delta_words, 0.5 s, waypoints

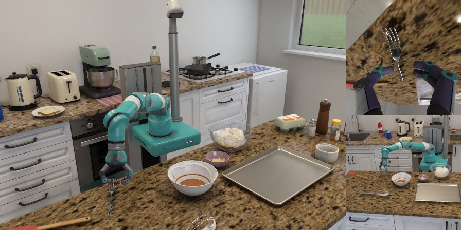R -224 624 973, -4 97 -25, 99 7 8, 34, tips 0 -25 108, 10 24 109, -10 24 109. Camera 1572, -1 35 94, 100 3 0

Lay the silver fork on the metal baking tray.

R left 16 down 28 near 25 tipnear 6 ccw 1 close 12t500505500i500492500m500492500
